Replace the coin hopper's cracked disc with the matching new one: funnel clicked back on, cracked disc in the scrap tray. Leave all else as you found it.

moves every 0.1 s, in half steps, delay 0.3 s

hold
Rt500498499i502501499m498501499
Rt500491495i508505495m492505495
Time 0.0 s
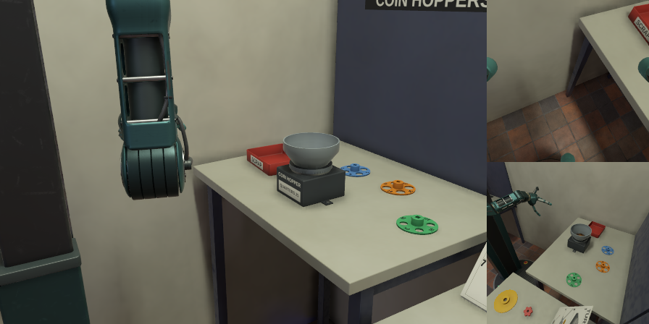C520 R445588527505566575592526470148t500416653i573542653m427542653e468559413

Rt500483489i515509490m485509490
Rt500480486i518511487m482511487
Rt500485488i515508489m485508489
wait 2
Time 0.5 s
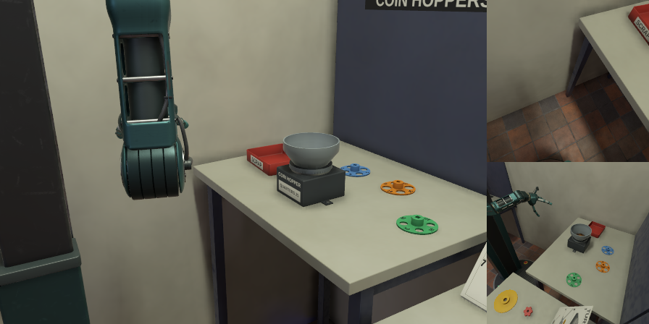C520 R445588527505566575592526470148t500403645i583548646m417548646e468559413

hold
R502500500t500503503
R514496501498504501500t500507506i495497503m505497503
R530492503495510505500
R556486507492520508500t500505504
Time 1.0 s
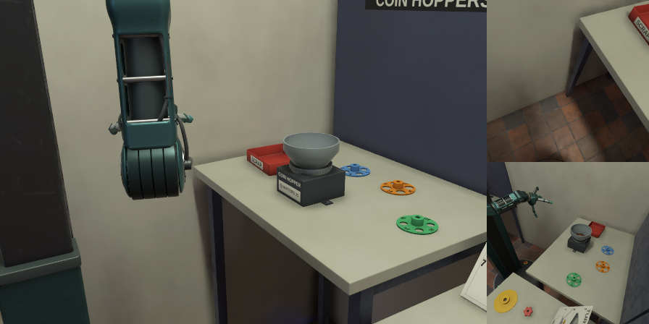C520 R445588527505566575592526470148t500391635i594555638m406555638e468559413

R578482508488528509500t500504503i496498502m504498502
R590478509485532511500i496498503m504498503
R596478510485532513500i496498503m504498503
R597478508487534513500t500504502i495497503m505497503
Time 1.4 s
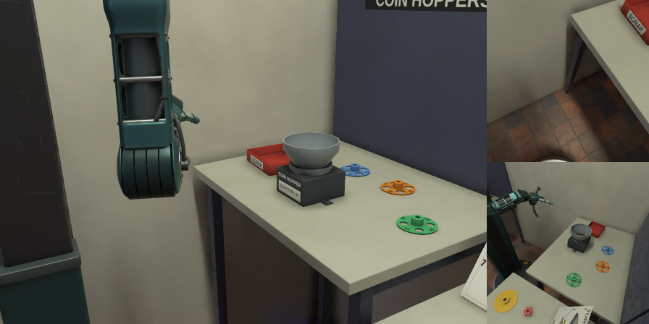C520 R451586527508569572588528463148t500398641i590552640m410552640e466560414

R596478504487534511500t500513506i484491508m516491508
R595476499487534511500t500502501i495497503m505497503
R595476495487534513500t500496498i504502498m496502498
R595476489489536512500
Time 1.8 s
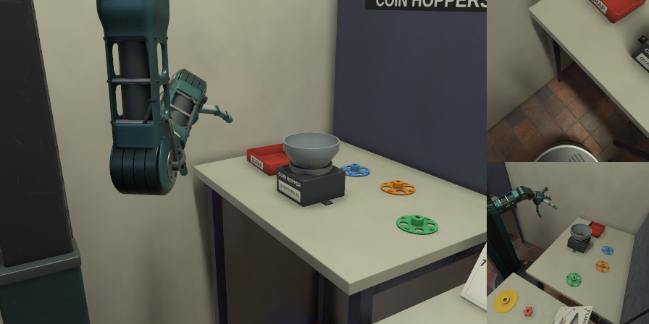C520 R471582529517577562575531441148t500402644i585549643m415549643e463561420

R594478485489536512500
R593478478489534512500
R593476472491534512500t500499500
R590476465493536511500
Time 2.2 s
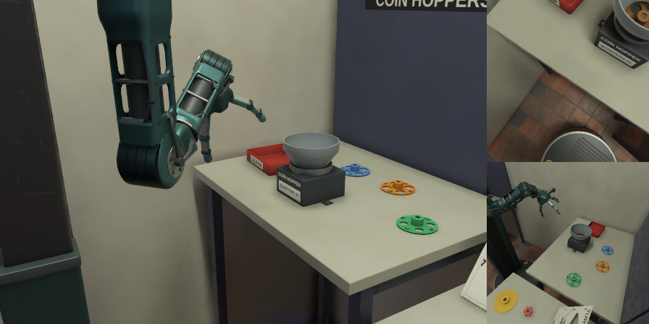C520 R491577528523584550555531422148t500403644i583548645m417548645e464561430

R590476459495536511500
R585476450495536511500
R583478441495536511500
R578480436498538510500
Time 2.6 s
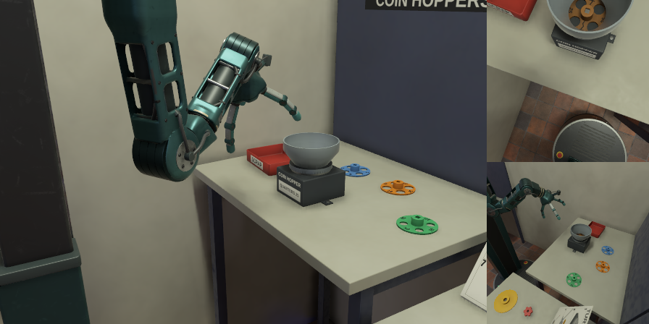C520 R511573522526589538530530409148t500401644i585549644m415549644e469561437

R573480433500538508500
R564482429498538508500
R559484423498538508500
R551484421498536508500
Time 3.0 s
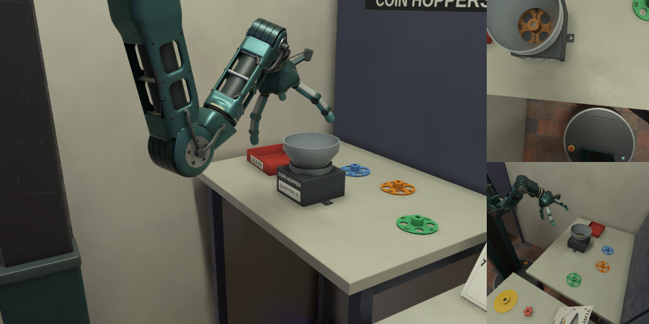C520 R528568509526592529503529404148t500401644i585549644m415549644e475560441

R548486419501536506500
R542488415501538506500
R537490412499538506500
R533488409499538506500
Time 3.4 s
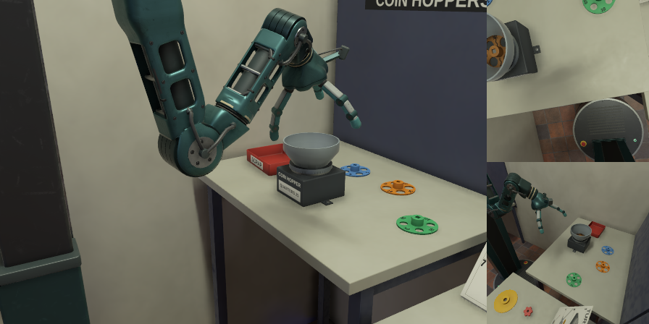C520 R541564494527594522475529407148t500401644i585549644m415549644e479560440

R529490408499538506500
R526492407499538504500
R524492407499538504500
R522494406501538504500
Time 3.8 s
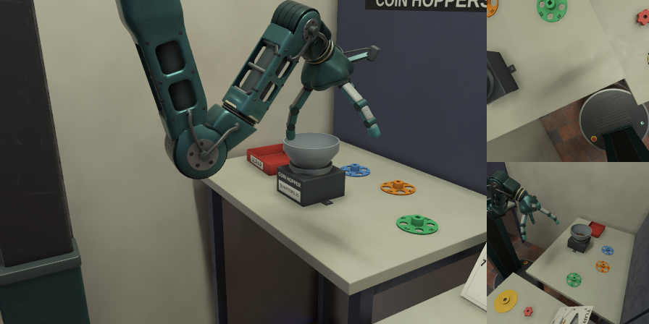C520 R549562475528595515450528418148t500401644i585549644m415549644e481560437

R520492412501534504500
R516494432499526504500
R510496455497518503500
R505500479498510501500
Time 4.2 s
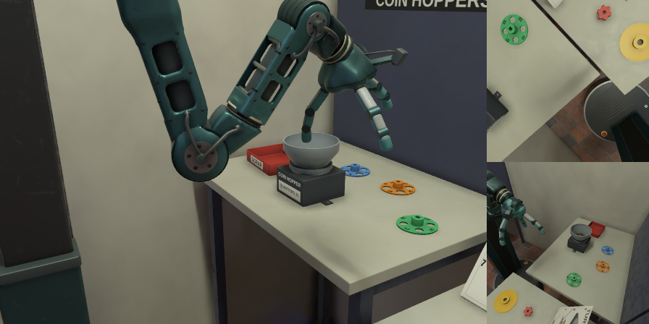C520 R554560455527596508428526435148t500401644i585549644m415549644e483559434

hold
hold
hold
B499500502
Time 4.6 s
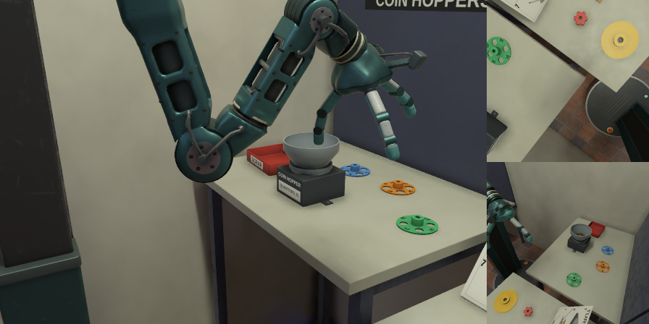C520 R556560444526596504419524446148t500401644i585549644m415549644e485559432

B498500509
B495500520
R498498501 B492500531
B490500541
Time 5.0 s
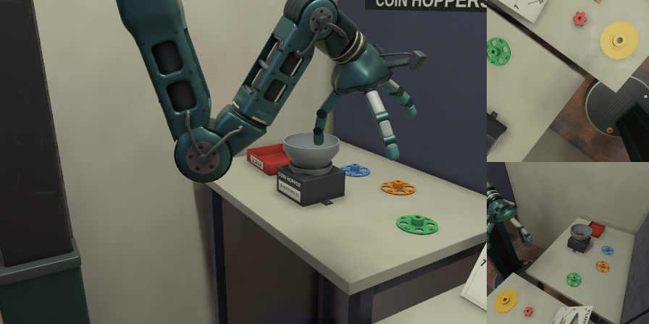C520 R556560444526596504419524446148t500401644i585549644m415549644e485559432

R496498501 B488499549
B485499558
B483499564
R500500500 B482499571
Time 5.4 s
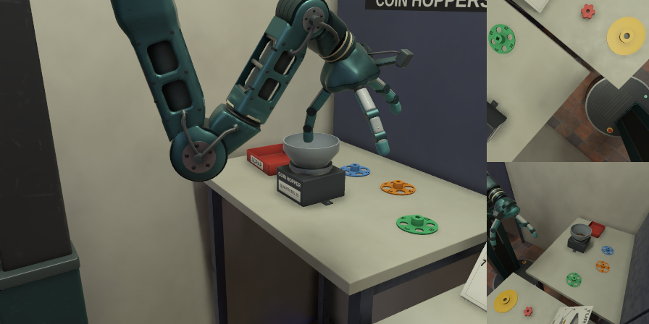C520 R552560452526596506424524440148t500401644i585549644m415549644e482559434

B481499576
B480498580
B479498583
B478498583
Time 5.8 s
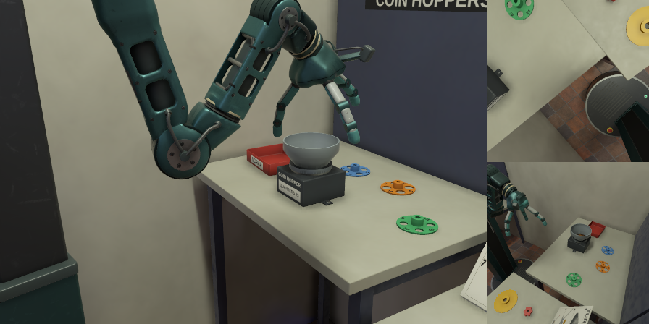C520 R539560467524596510436524427148t500401644i585549644m415549644e473559436

R498500500 B479498582
B479498581
B480498579
R502500500 B481498574
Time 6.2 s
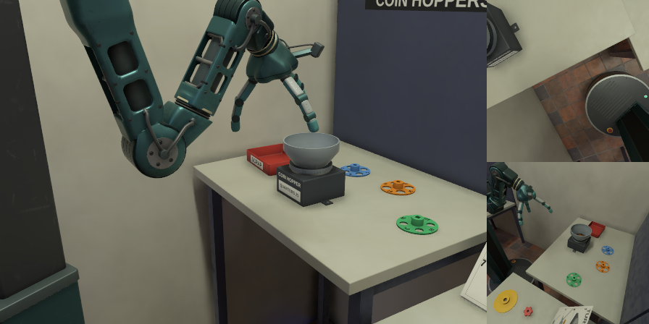C520 R518560483521596516455524414148t500401644i585549644m415549644e462559438

B483499568
B484499561
B486499554
B488499547
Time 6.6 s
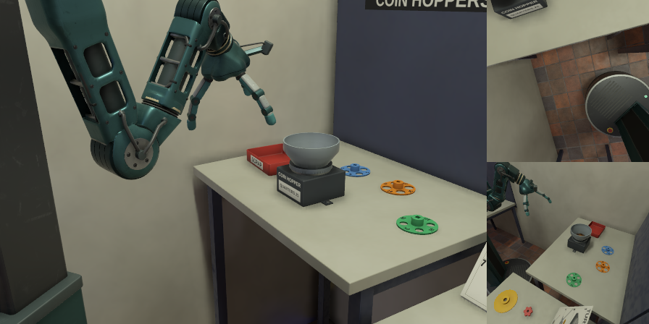C520 R494560494517596520477524406148t500401644i585549644m415549644e450559436

R502500499 B491499537
B493499527
B496499517
hold
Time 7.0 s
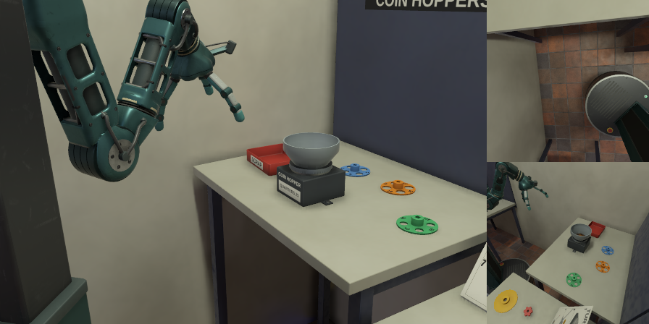C520 R477560497514596523492524403148t500401644i585549644m415549644e443559433

R502500500
hold
hold
R500500500
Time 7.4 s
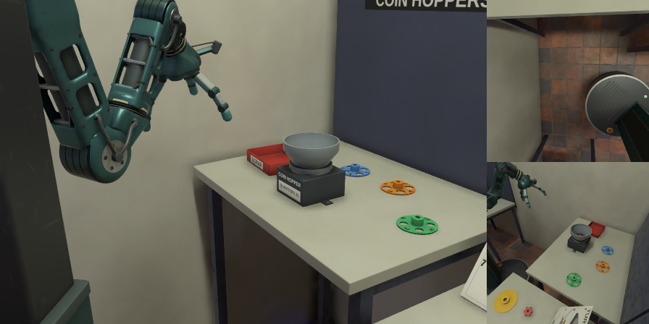C520 R472560498512596524498524403148t500401644i585549644m415549644e441559432

hold
hold
B501500499
B506500496
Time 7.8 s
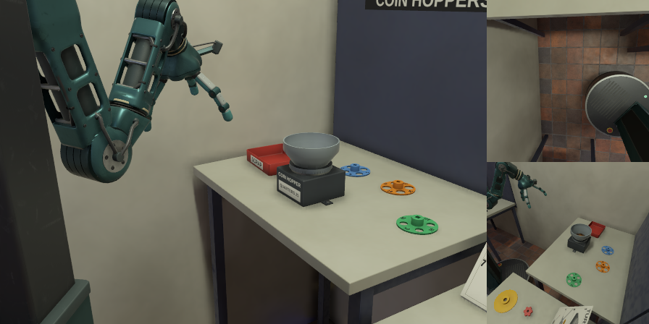C520 R472560498512596523498524403148t500401644i585549644m415549644e441559432

B515500491
B527500485
B538500481
B547499475
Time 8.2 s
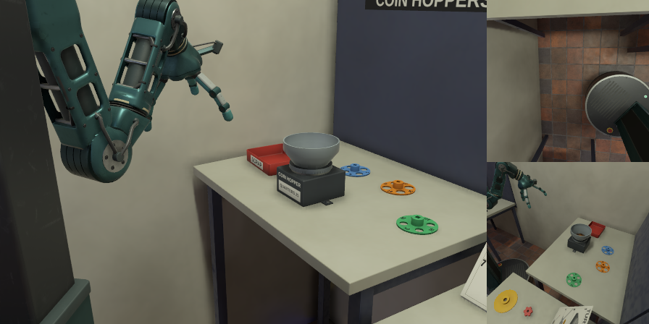C520 R473559498512596524497524403148t500401644i585549644m415549644e441559433

B554499469
R503502505 B560499465
B565498462
R502500499 B568498457
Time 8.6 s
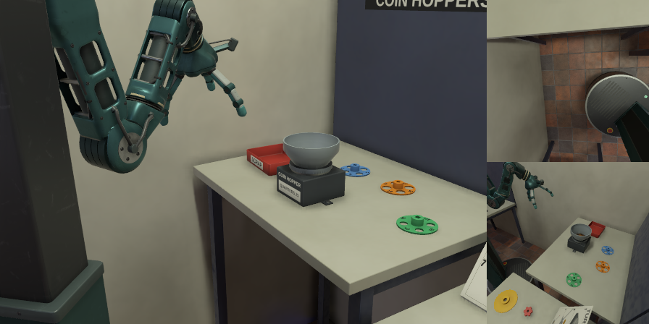C520 R482559509514596523491524403148t500401644i585549644m415549644e447559446

B570497456
B570498457
B567498459
B563498461
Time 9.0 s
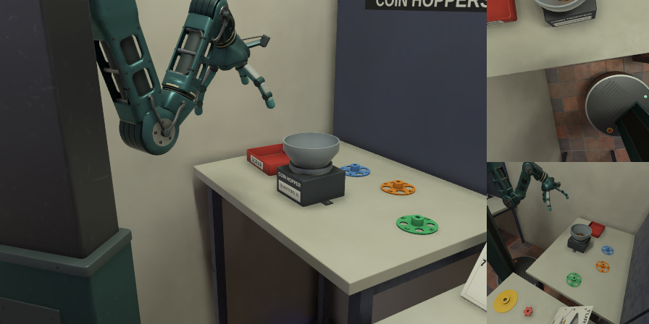C520 R500559528516596521480524405148t500401644i585549644m415549644e458559470

B557498463
B551498469
B543499474
B533499480
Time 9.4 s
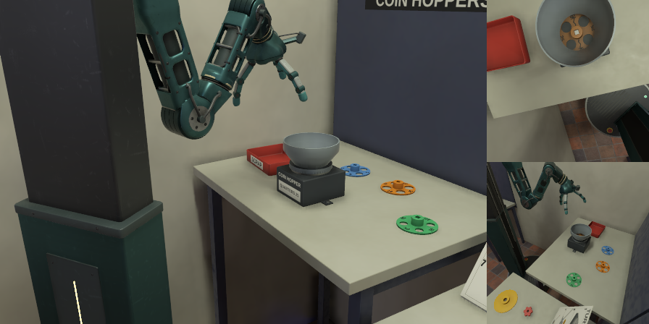C520 R523560547519597518469524408148t500401644i585549644m415549644e473559493

B522499486
R495498497 B511500493
hold
hold
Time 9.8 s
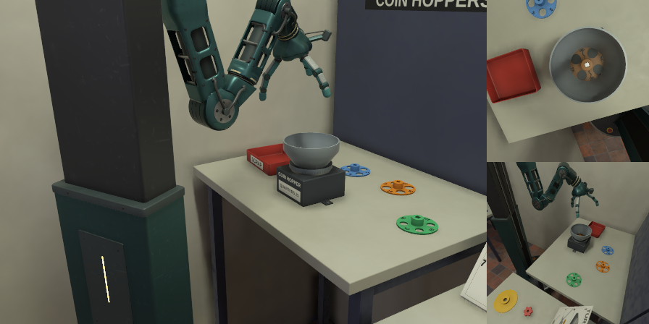C520 R539560557520597517461524411148t500401644i585549644m415549644e485559507

hold
hold
hold
hold
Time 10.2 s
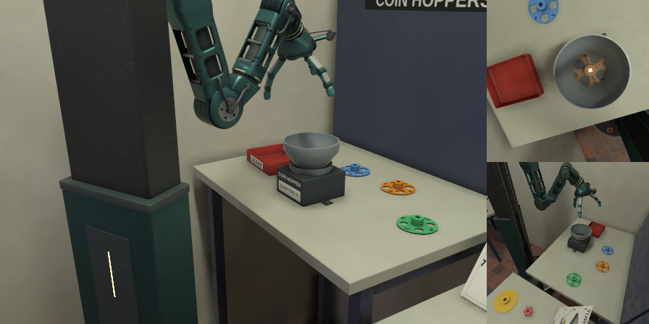C520 R540560558520596517461524411148t500401644i585549644m415549644e486559509

hold
R499498498
hold
hold
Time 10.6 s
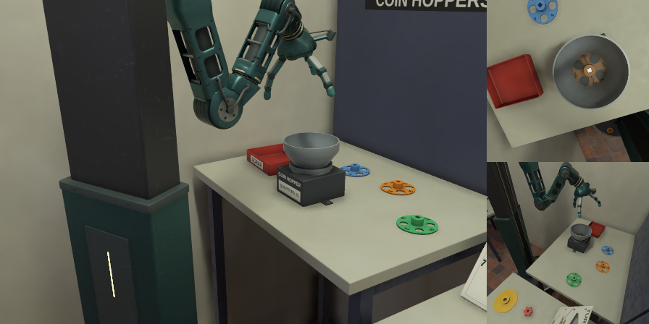C520 R540560558520596517460524411148t500401644i585549644m415549644e486559509

R501502502
R501512502e500510500
R500528500e500528500
R499542498e498542500
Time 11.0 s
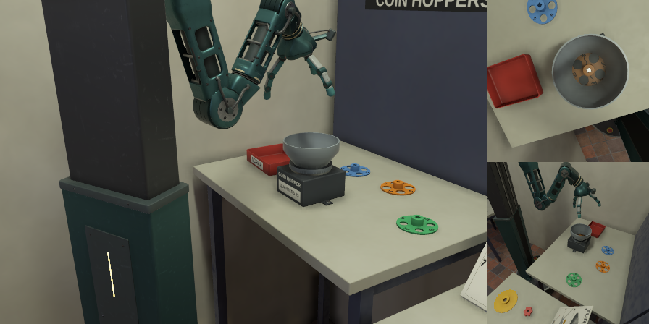C520 R540560557520596517460524411148t500401644i585549644m415549644e487559509

R498552500e493546496
R500552500e493544496
R500546500e499544498
R500542500e502544500
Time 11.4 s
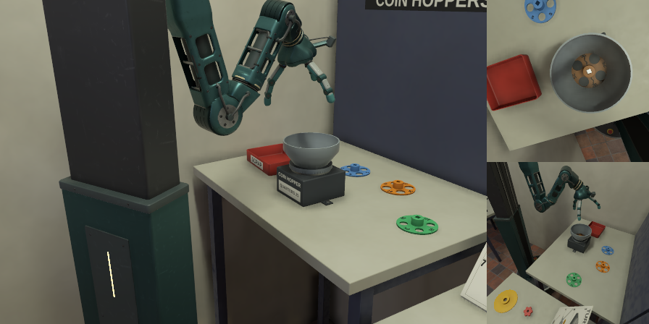C520 R540565557520596517460524411148t500401644i585549644m415549644e486564509

R500538500e505542503
R500524500e511534507
hold
hold
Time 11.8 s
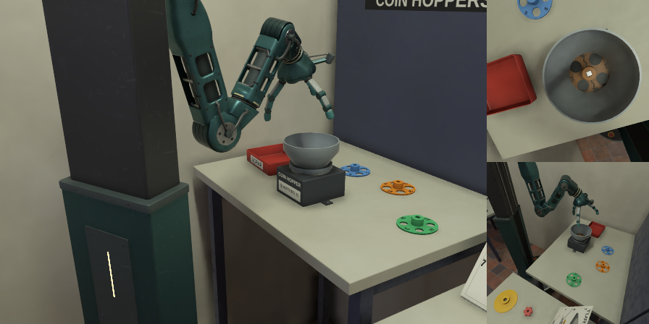C520 R540575557520596517460524411148t500401644i585549644m415549644e485573508

R500500500
hold
hold
R505510497497502505500
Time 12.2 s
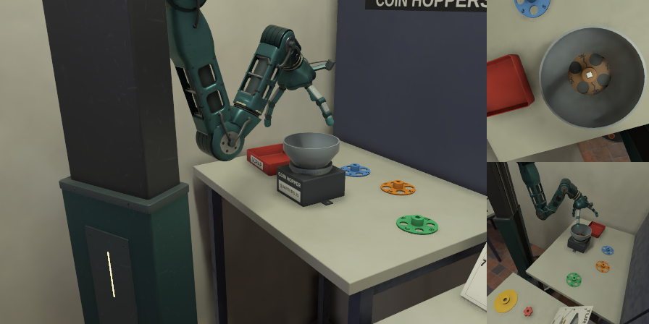C520 R540578558520596517460524411148t500401644i585549644m415549644e487578509

R510518492491504512500
R517528488485506519500
R520534484482506523500
R520544484482508523500
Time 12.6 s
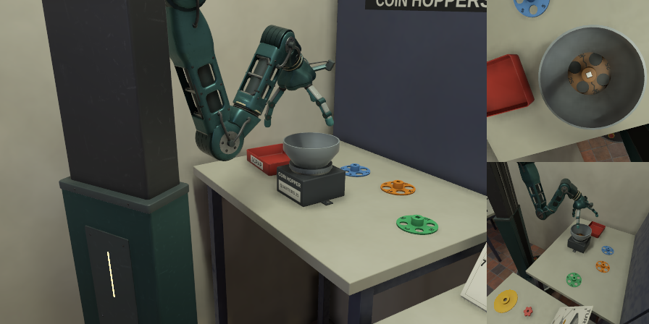C520 R540579557519597516460523411148t500401644i585549644m415549644e487578509

R515548487485506519500t500504503i498499502m502499502
R510546492490504510500t500506504i494496505m506496505
R503540497t500506504i491495507m509495507
R498534500500500500500t500505503i496497503m504498503
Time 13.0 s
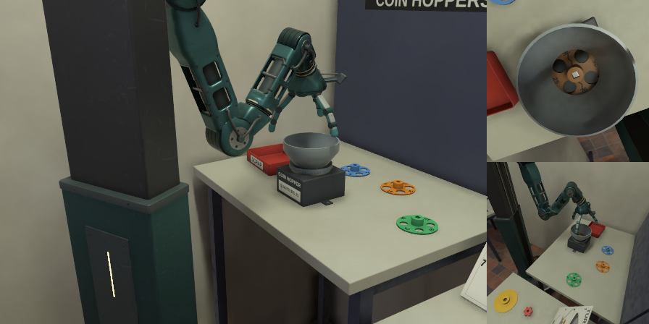C520 R544586554505600504453506412148t500401644i585549644m415549644e492576512

R498526500t500504502i496498503m504498503
R500514500t500503502
Rt500503501
Ri494496503m507496503
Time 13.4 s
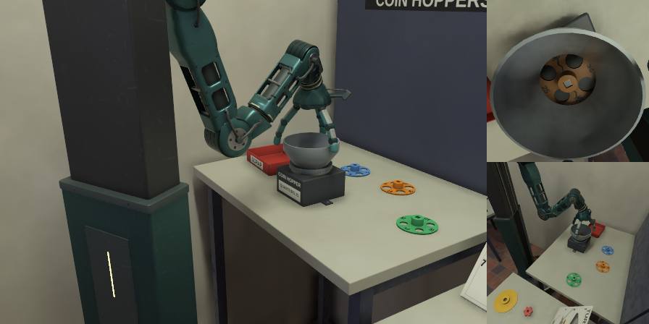C520 R545595553500600500452500412148t500408648i578545649m422545649e491576511

R500500500t500511503i483490506m517490506
Rt500503502i495497501m504498501
Rt500502502i501500500m499501500
Rt500503501i490495503m509495503
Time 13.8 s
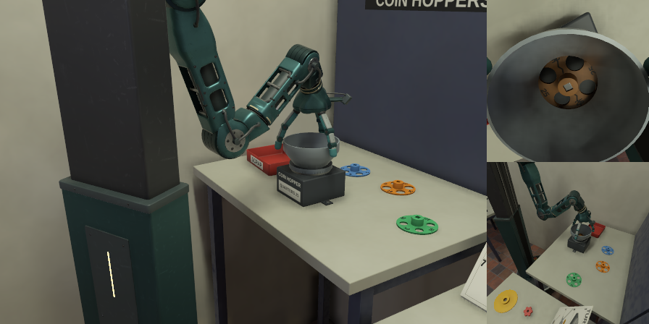C520 R545597553500600500452500412148t500412650i575543651m425543651e490577510

Rt500519504i471483506m529483505
Rt500533505i452472503m547473502
Rt500535504i449471501m550471500
R500498502
R500496502
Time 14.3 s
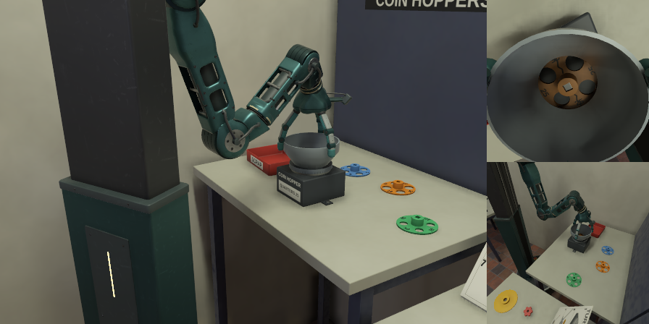C520 R545597553500600500452500412143t500420653i569540653m431540653e490577510

R500492500
R500486500
R500478502
R498474500
R498480500
R500482500
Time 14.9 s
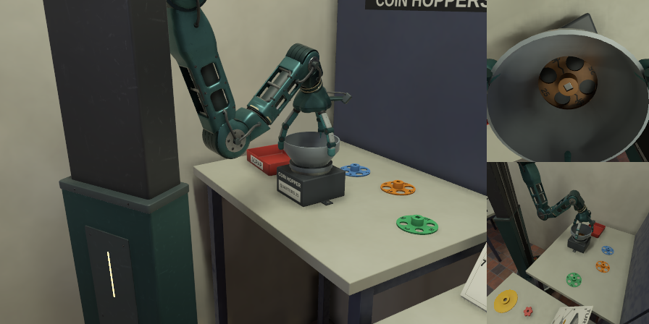C520 R545595553500600500452500412143t500420653i569540653m431540653e490577510

R502486500
hold
hold
hold
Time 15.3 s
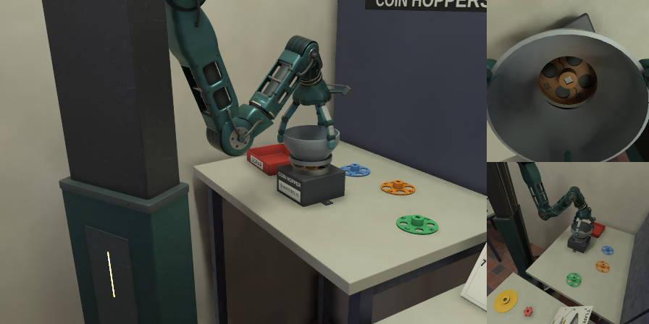C520 R545591553500600500452500412143t500420653i569540653m431540653e493576511

R502492492500502498500
R506484481501504494500
R518482457505510489500
R530490431508516481500
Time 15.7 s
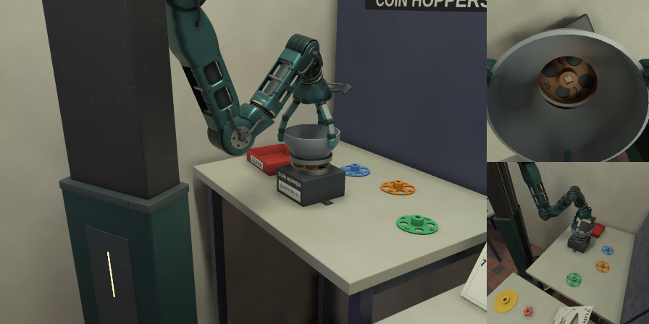C520 R545591553500600500452500412143t500420653i569540653m431540653e493576512

R539498412511520480500
R542502405508520483500
R545504404504520493500
R546508406500522502500
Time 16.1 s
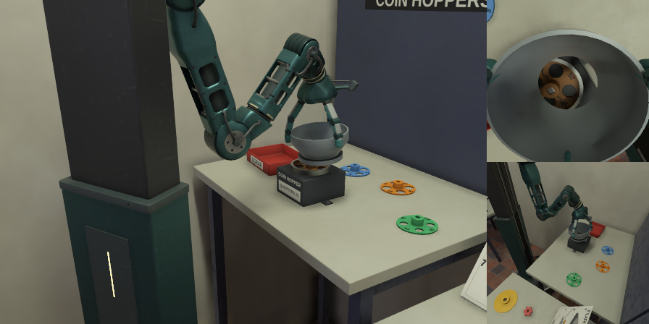C520 R550588542510599504445509417143t500420653i569540653m431540653e491577508

R549512411495522513500
R547520412493520521500
R540544425493516521500
R527570445494512515500
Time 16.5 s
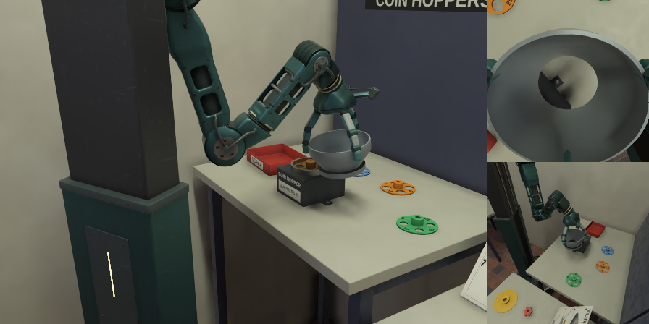C520 R559589522514599505433513427143t500420653i569540653m431540653e489578501

R513588470496508507500
R502592490
R498578501
R497556503
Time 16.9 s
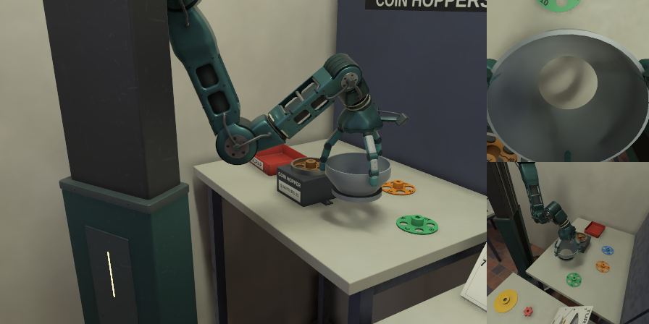C520 R567600508500600501425501434143t500420653i569540653m431540653e497576498

R500536502
R500524500t500526504i463478503m538478503
R500514500t500508502i487493503m513493503
Rt500499500i500500501m500500501
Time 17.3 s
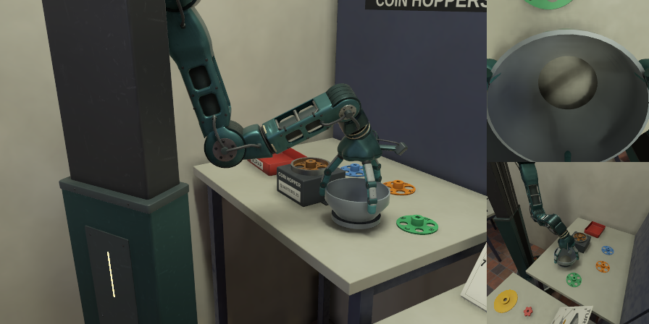C520 R567616508500600500424500435143t500420653i569540653m431540653e490578498

Rt500499500i501501500m499500500
Rt500499501i501500501m499500501
Rt500499500i501500500m499500500
Rt500495498i504502498m496502498
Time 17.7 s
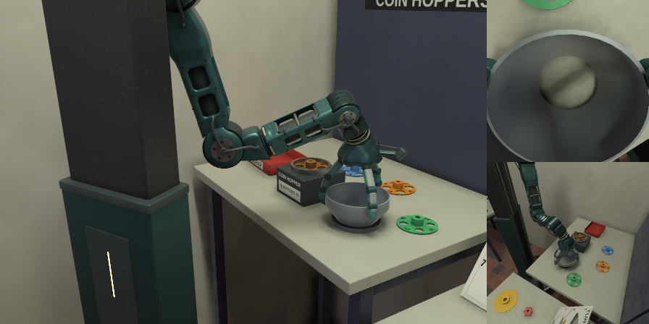C520 R567617508500600500424500435148t500418652i571541653m429541653e490578498

Rt500493496i506503496m494504496
Ri506503496m494504496
Ri503502498m497502498
hold
hold
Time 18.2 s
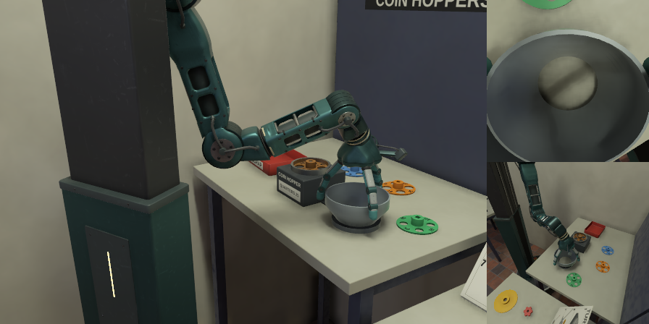C520 R567618508500600500424500435148t500411650i577544650m424544650e489578498

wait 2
R500484500
R497466503t500504503i497499502m502499502
R492442519502496492500t500510504i493496504m507496504
R481430537504490484500t500513503i489494503m511494503
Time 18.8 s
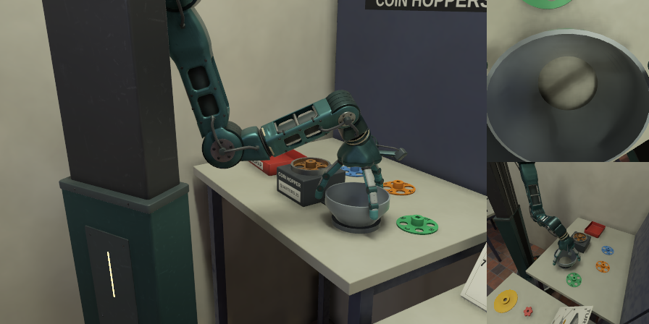C520 R567617508500600500424500435148t500409648i579545649m422545649e489578498

R469440554505484479500i489494502m511494502
R459460569506480473500t500504500i491495500m509495500
R454478582508476473500i490494500m510494500
R453486590510474476500t500502500i490494500m510494500
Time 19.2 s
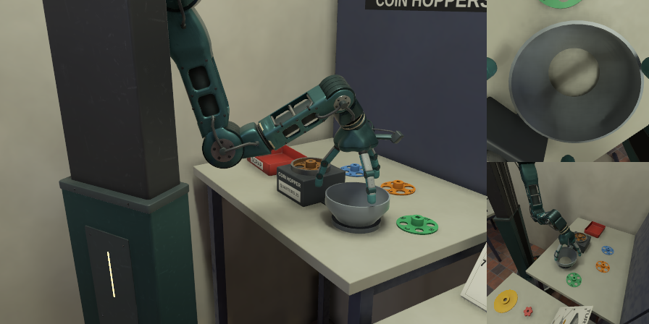C520 R565607512506600501426505432148t500418652i572542652m428542652e489578498

R454488594508474481500t500508500i489494500m510494500
R453486596505472487500t500511500i489494500m510494500
R454488594503472495500t500510500i489494500m510494500
R457494587504474501500t500509500i489494500m510494500
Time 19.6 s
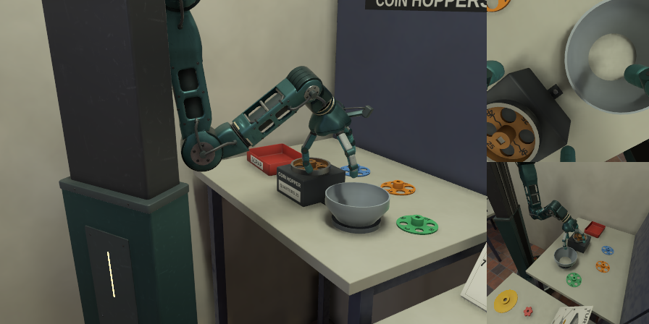C520 R556601528524597509441522422125t500423652i559534652m441534652e475580499

R469504563503480503500t500508500i489494500m510494500
R483512537501488502500t500509500i489494500m510494500
R492510515t500510500i490494500m510494500
Rt500510500i490494500m510494500
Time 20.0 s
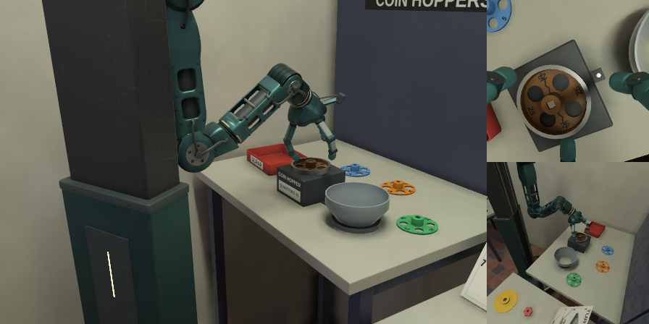C520 R547598548527595516459527413097t500436652i546526652m453527652e472580499

Rt500510500i490494500m510494500
Rt500512500i496498500m509495500
Rt500512500i496498500m504497500
Rt500512500i497498500m503498500
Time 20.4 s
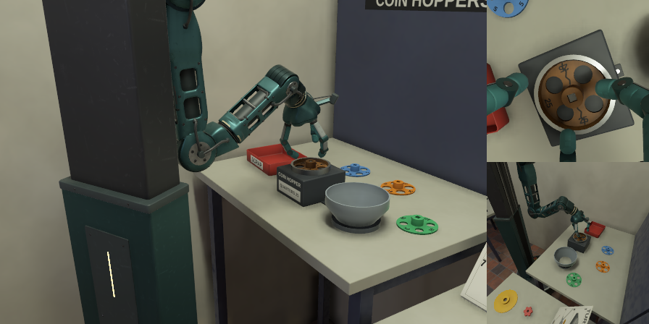C520 R544600553525595518463527411070t500448652i533519652m465520653e472580499

Rt500506500i499499500
Rt500508498i488493496m513493496
Rt500502500i499499500m501500500
R500502500t500504499i496498499m504498499
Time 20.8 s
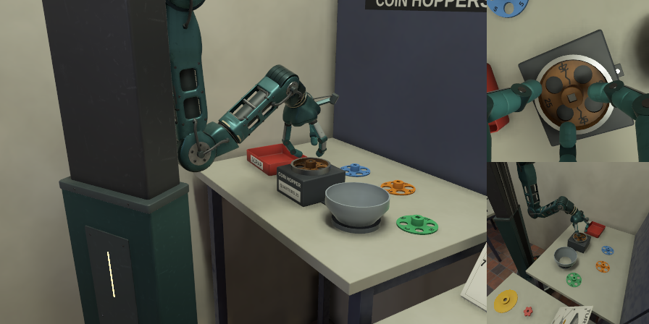C520 R544600553525595518463527411049t500463653i527516652m473516653e472580499

R502512500497500503500t500513496i488493494m512493494
R502522500494500509500t500502501i503502501m496502501
R502528500494500509500
R502530500496500507500t500497503i505503504m494503504
